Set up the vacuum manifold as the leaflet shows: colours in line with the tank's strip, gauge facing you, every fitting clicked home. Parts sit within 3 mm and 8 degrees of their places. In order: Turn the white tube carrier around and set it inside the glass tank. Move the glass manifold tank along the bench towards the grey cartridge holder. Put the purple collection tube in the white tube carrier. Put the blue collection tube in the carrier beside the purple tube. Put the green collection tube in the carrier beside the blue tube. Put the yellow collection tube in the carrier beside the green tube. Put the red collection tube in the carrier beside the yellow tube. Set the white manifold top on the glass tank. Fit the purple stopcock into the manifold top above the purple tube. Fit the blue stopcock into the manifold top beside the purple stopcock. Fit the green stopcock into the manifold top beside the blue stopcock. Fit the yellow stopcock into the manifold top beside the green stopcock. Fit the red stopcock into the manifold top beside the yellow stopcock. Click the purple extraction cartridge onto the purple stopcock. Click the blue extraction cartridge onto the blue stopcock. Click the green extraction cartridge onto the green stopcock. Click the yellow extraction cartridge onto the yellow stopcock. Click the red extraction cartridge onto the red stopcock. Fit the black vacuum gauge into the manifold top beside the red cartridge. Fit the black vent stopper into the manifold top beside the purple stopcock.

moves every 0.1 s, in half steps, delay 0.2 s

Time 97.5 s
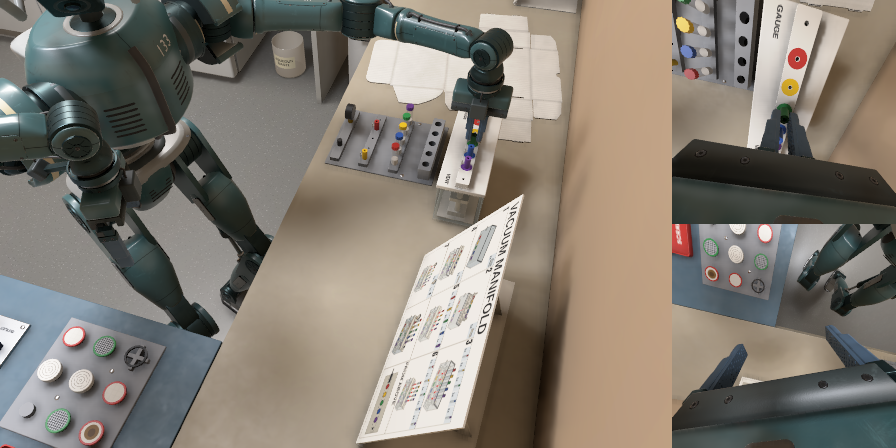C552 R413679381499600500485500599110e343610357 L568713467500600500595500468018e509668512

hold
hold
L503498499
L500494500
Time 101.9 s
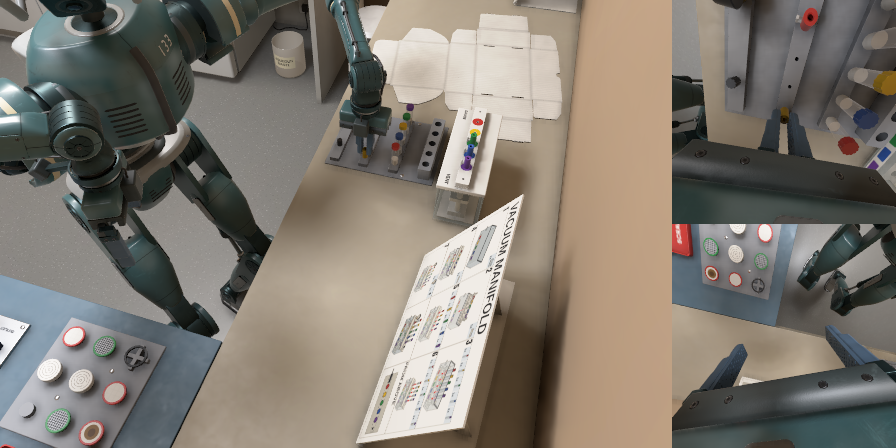C552 R413679381499600500485500599110e343610357 L511740487500600500595500469012e489667557

L576438482
L585442481e531504461
L591444482e534502454
L594446481e535506448
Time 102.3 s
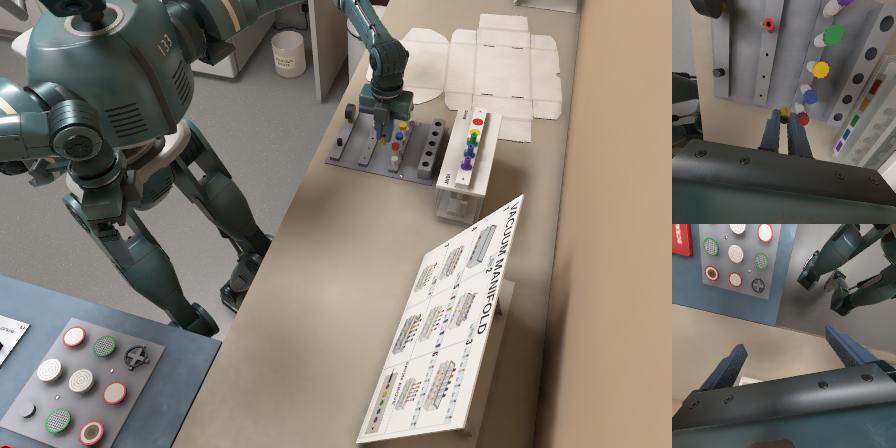C552 R413679381499600500485500599110e343610357 L524727485499600500595500469012e492667554

L592450480501502498500e535508441
L592452480
L597452480
L597454480
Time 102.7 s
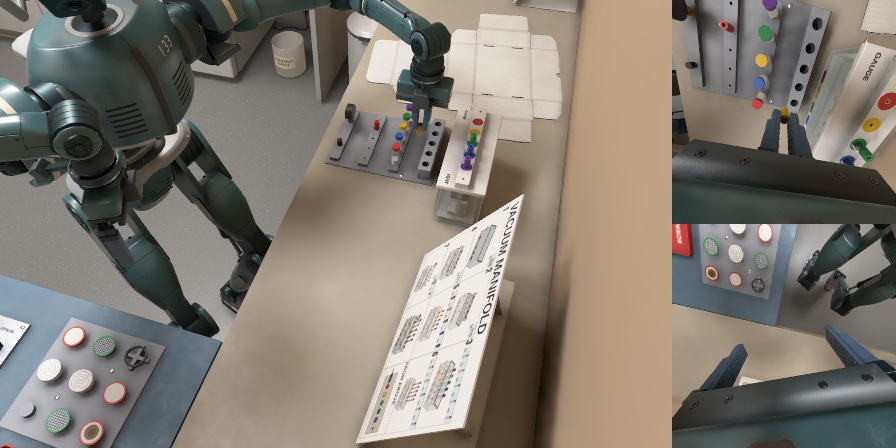C552 R413679381499600500485500599110e343611357 L543716481499600500595501468012e499668543

L597464480
L591476482
L565496487502500496500
L538512493
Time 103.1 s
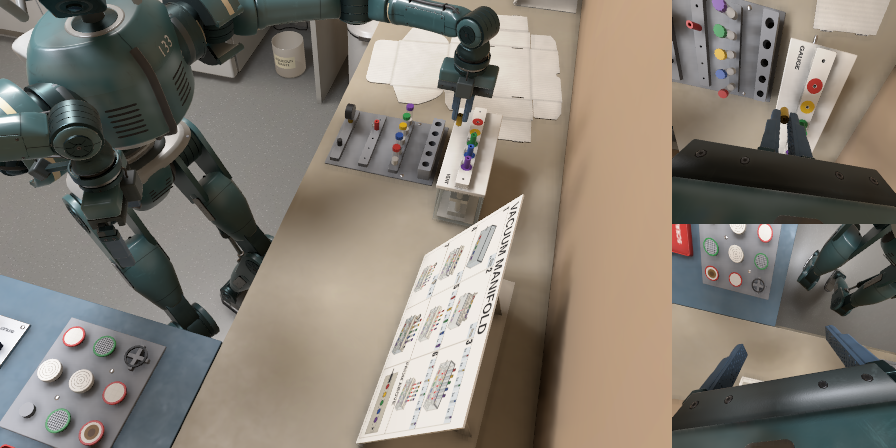C552 R413679381499600500485500599110e343611357 L563707477498600500595501468012e506667526

L518514499
hold
hold
L500502500
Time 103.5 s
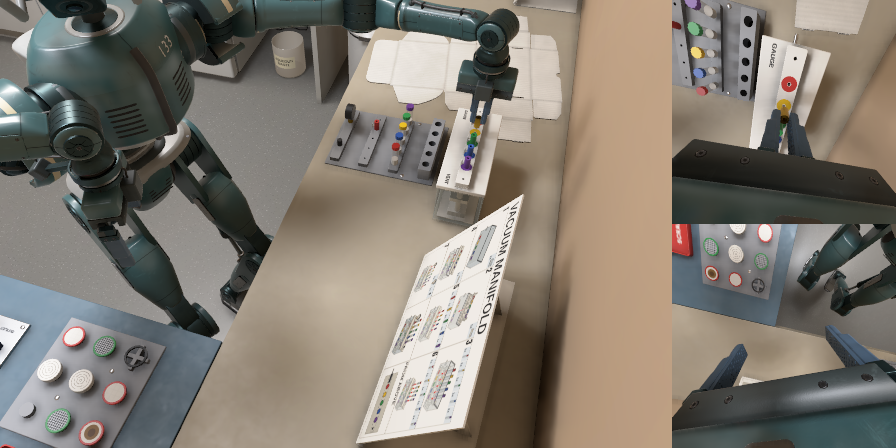C552 R413679381499600500485500599110e343611357 L571708475500600500595500468012e509666516

hold
hold
hold
hold
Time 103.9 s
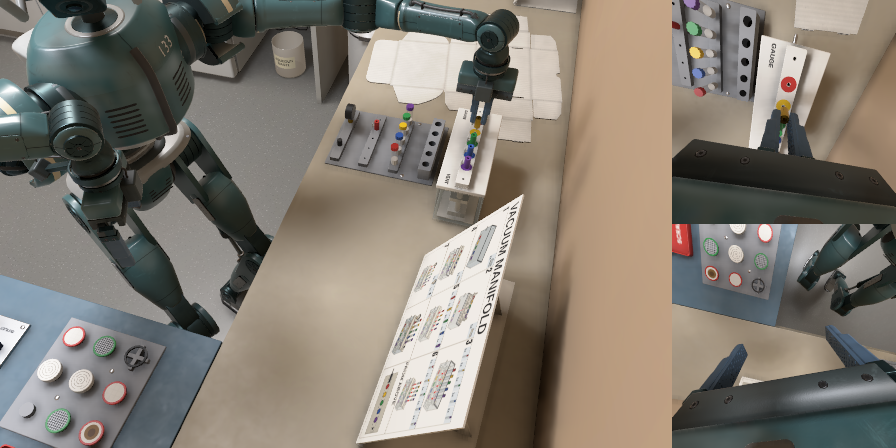C552 R413679381499600500485500599110e343611357 L571708475500600500595500468012e509666516

hold
hold
hold
hold
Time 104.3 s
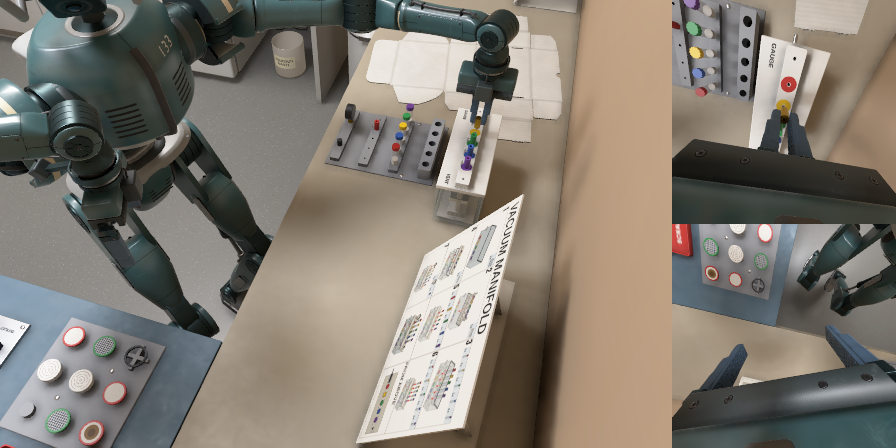C552 R413679381499600500485500599110e343611357 L571708475500600500595500468012e509666516

hold
L500508500
L498516499500498500500
L498518499
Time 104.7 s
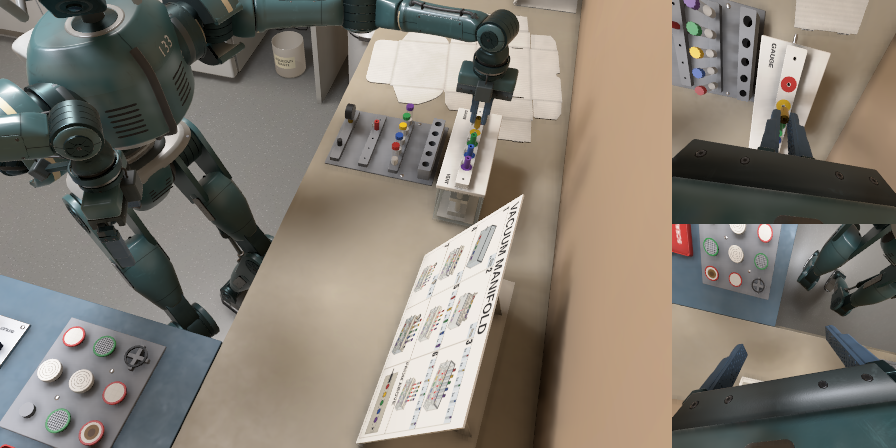C552 R413679381499600500485500599110e343611357 L571708475500600500595500468012e509666516

L500514500
L500508500
hold
hold
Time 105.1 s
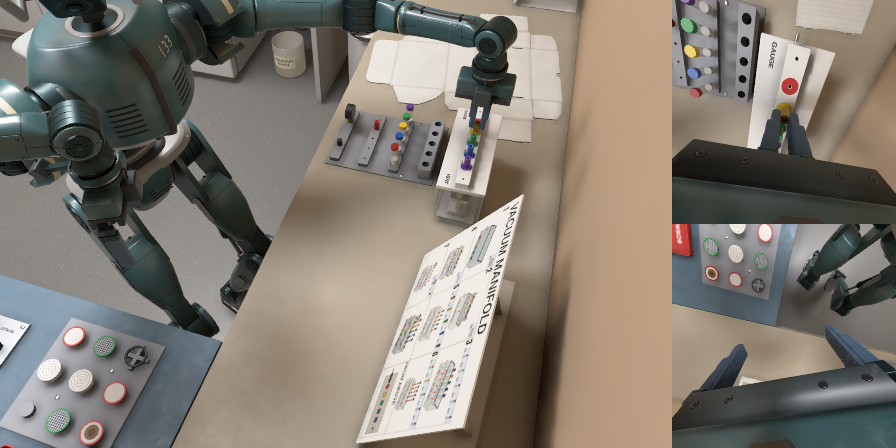C552 R413679381499600500485500599110e343611357 L570712475500600500595500469012e509667517

hold
hold
hold
L500502500
